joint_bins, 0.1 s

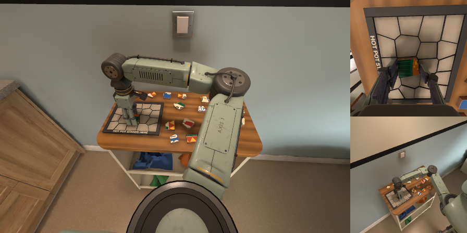R joints 23 102 -84 109 103 -92 -5, 618 250 881, -1 0 -100, 100 3 -1, 55. Torso joints 614. Base. Camera 234 9 1341, 66 8 -75, 12 -99 0

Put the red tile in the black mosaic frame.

128 129 131 127 130 126 128 139 128 128 128 128
